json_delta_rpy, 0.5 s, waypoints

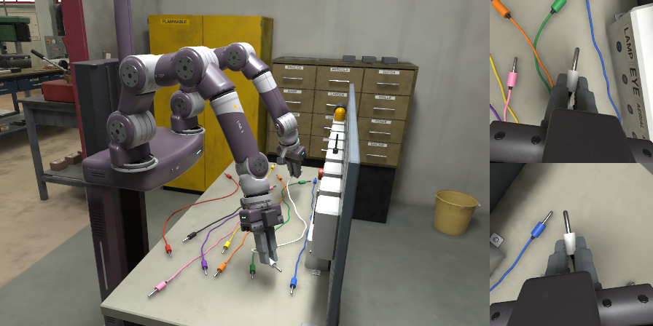R 489 -319 83, 29 -29 -91, -65 -76 4, 13. L 481 211 99, 16 37 -92, 91 -40 0, 13. Base. Camera 615 -1034 591, -24 91 -35, 96 27 2

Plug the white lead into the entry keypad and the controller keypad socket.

{"right": {"position": {"x": -32.9, "y": 62.0, "z": 28.4}, "rotation": {"roll": -1.6, "pitch": 1.8, "yaw": 13.2}, "grip": 0.00}, "left": {"position": {"x": -18.3, "y": -51.9, "z": 64.1}, "rotation": {"roll": -0.3, "pitch": -0.1, "yaw": -22.3}, "grip": 0.00}, "base": {"forward": -0.1, "left": -0.1, "turn_left": 0.0}}
